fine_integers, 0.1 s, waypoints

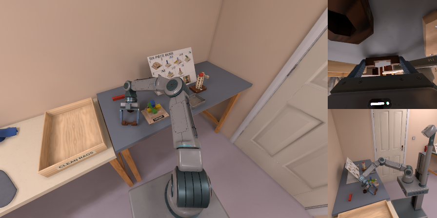R 540 132 22, -64 30 -70, -43 -90 0, 95. Base. Camera -1 119 634, 65 -27 -71, -39 -92 0
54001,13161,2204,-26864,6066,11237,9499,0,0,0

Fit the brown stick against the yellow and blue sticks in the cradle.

53993,13157,10820,-26873,6060,11203,8495,-11,0,-1
